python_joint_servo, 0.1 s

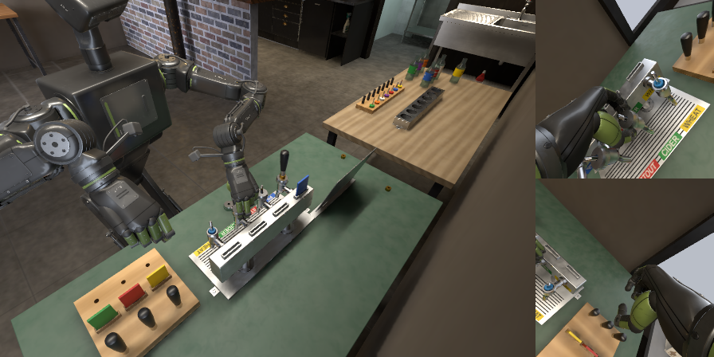R joints 95 64 -69 114 -106 88 -131, 480 -281 1137, 1 1 -100, 100 -2 1, 15, tips 17 26 106, 17 68 108, 6 43 74, -10 41 66, -22 39 59. L joints 79 23 -82 100 55 -68 46, 502 -26 969, -1 0 -100, -82 57 1, 34, tips 17 -22 124, 24 -71 125, 6 -70 125, -10 -40 63, -21 -39 57. Torso joints 441. Base. Camera 817 -446 1590, -34 64 -69, 87 49 3
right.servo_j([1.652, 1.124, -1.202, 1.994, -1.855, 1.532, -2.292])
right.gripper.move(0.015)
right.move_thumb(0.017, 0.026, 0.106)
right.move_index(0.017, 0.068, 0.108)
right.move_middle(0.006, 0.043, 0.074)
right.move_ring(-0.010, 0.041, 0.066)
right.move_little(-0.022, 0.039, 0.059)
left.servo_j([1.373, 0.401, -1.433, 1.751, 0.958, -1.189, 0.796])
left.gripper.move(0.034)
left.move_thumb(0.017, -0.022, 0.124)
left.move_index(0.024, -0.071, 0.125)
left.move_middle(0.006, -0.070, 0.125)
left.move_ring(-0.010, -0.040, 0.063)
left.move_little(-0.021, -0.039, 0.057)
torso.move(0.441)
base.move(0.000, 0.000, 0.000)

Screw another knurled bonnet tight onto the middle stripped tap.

right.servo_j([1.653, 1.125, -1.201, 1.995, -1.854, 1.533, -2.292])
right.move_thumb(0.017, 0.025, 0.107)
right.move_middle(0.006, 0.044, 0.073)
left.servo_j([1.368, 0.441, -1.407, 1.657, 1.253, -1.021, 0.234])
left.gripper.move(0.019)
left.move_thumb(0.015, -0.040, 0.121)
left.move_index(0.023, -0.061, 0.123)
left.move_middle(0.006, -0.061, 0.122)
left.move_ring(-0.010, -0.040, 0.060)
left.move_little(-0.020, -0.039, 0.055)
